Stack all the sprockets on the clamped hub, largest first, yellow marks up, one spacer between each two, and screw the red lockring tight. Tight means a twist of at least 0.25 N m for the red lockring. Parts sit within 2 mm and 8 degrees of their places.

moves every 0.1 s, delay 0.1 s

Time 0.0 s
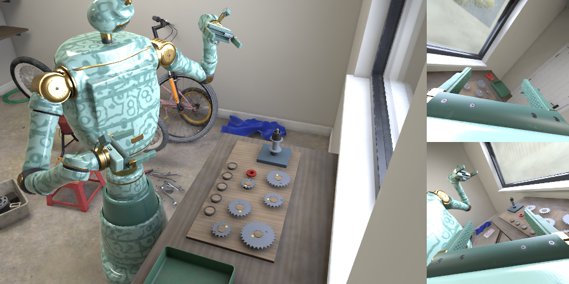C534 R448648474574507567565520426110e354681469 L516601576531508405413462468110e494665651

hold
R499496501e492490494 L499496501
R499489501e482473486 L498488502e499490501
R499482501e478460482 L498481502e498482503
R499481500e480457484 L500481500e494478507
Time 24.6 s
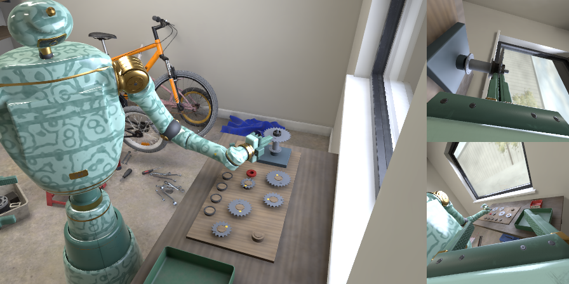C534 R383639402594507534532520407110e281660429 L565692548578499563497400502001e459682549

L500505500
L500504500
hold
hold
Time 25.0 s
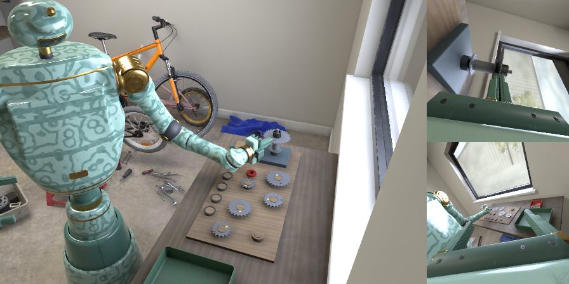C534 R383639402594507534532520407110e281660429 L565695548578499563497400502001e459682549

hold
L499499500500500500511
hold
hold
L500500501
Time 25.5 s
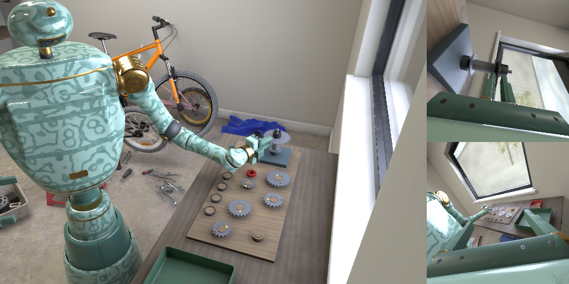C534 R383639402594507534532520407110e281660429 L565694548578499563497400502012e459682549

L497500498
L492500494
L485500488501501503500
L477501483504503510500e483503506
L473502483507506519540e480501514
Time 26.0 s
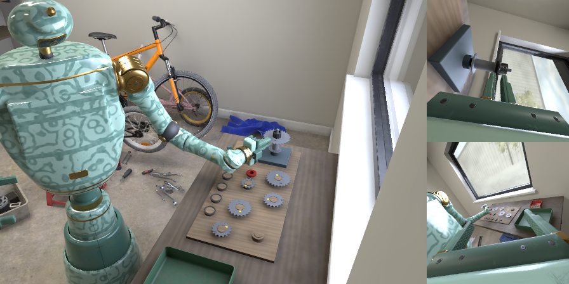C534 R383639402594507534532520407110e281660429 L560694544578501562501400501012e454684549

L473503490509508526540e480498520
L474505495510509530540e483495521
L475506497511509532516
L475506497511509532500
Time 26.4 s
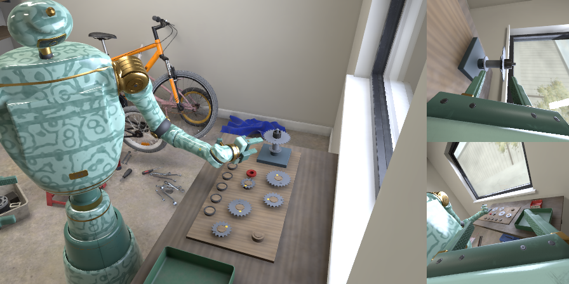C534 R383639402594507534532520407110e281660429 L550696540581520555531406487052e448683556

L475507497511509532500
L475507497511510533500
L475507497511510533500
L475509497511510533500e501503493
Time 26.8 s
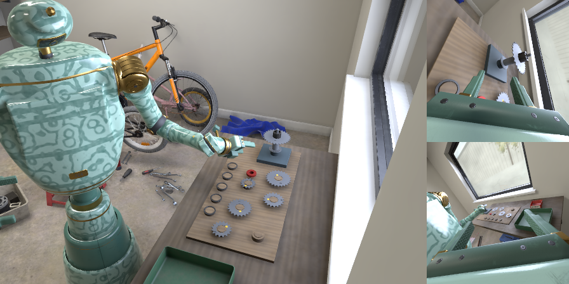C534 R383639402594507534532520407110e281660429 L539699539573546550566433465057e444682559

L476510497511509532500
L478511497511509531500
L480514497511509530500
L484516498508507524500
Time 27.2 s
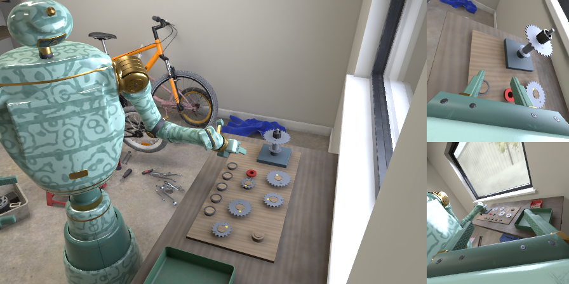C534 R383639402594507534532520407110e281660429 L529703538554567551581475446057e444684555

L490516499505503514500
L495513500502501506500
L498508500
L499504500500500501500
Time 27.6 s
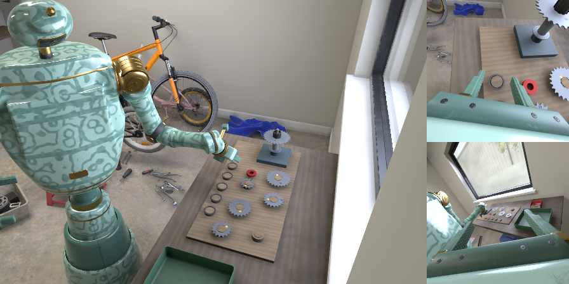C534 R383639402594507534532520407110e281660429 L524710538542573554580499440057e444686551

L500501500
hold
hold
hold
